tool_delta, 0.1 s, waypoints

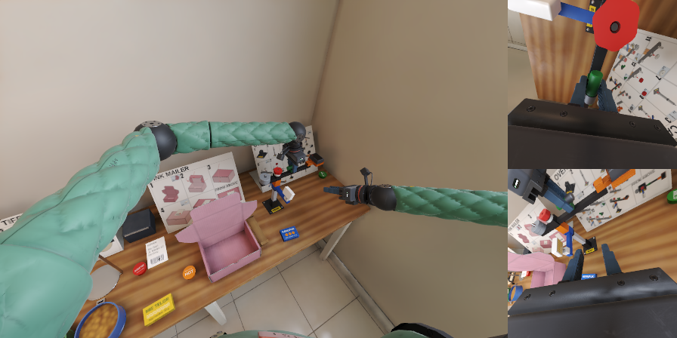R 323 613 514, -58 53 62, 82 37 44, 34. L 184 615 649, 10 99 6, -47 0 88, 21. Base. Camera 865, 0 69 72, 100 0 0

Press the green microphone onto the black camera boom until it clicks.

R500501501500501499500 L500499511500500500479 B500500500
